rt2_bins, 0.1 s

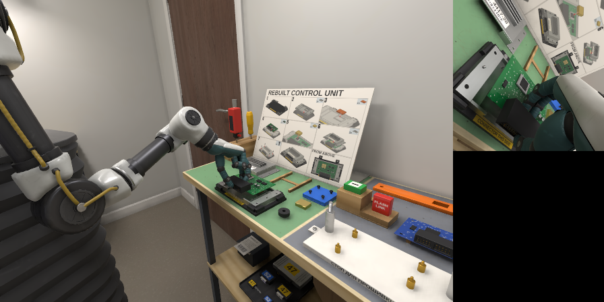R 416 -374 61, -14 -35 -93, 93 -38 0, 30, tips 14 24 124, 24 68 125, 6 69 125, -10 43 56, -22 42 51. Base. Camera -78 -693 356, 78 54 -32, 55 -83 -9

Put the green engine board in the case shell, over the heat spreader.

0 127 129 126 128 128 128 215 128 128 128 128 128 128 128 128 128 128 128 128 128 128 128 128 128 128
